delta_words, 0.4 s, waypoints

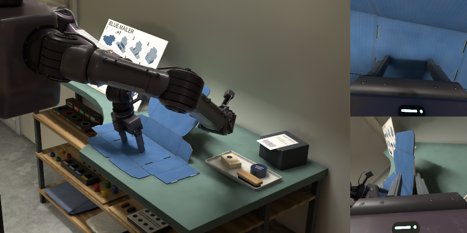R 96 749 1746, -30 28 91, 86 50 13, 30. L -121 884 1788, 20 97 17, 64 0 -77, 90. Base. Camera 901, 1 40 92, 100 -3 0

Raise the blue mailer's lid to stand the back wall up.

R left 2 down 4 away 7 tipaway 0 L right 2 down 1 away 1 tipaway 0 B500500500
